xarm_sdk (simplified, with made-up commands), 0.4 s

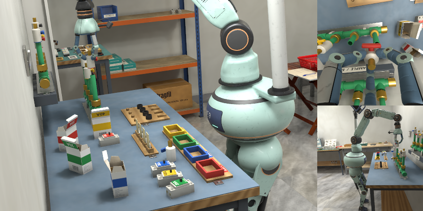R 519 -209 275, 0 0 -100, 59 81 0, 23, tips 0 -16 145, 18 11 145, -18 11 145. Base. Camera 672 1447 574, -23 -92 -30, -96 27 -8
arm.set_servo_cartesian([518.8, -209.1, 275.4, 179.9, 0.2, 143.8])
arm.set_gripper_position(135)
arm.move_thumb(0.0, -16.5, 145.2)
arm.move_index(17.9, 10.5, 145.1)
arm.move_middle(-17.5, 10.7, 145.3)
base.move(0.0, 0.0, 0.0)

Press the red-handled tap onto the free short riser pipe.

arm.set_servo_cartesian([523.1, -274.8, 254.6, 180.2, 0.2, 151.0])
arm.set_gripper_position(153)
arm.move_thumb(0.0, 14.5, 124.2)
arm.move_index(-21.0, -11.6, 112.1)
arm.move_middle(21.5, -12.3, 111.3)
base.move(0.0, -0.1, 0.0)
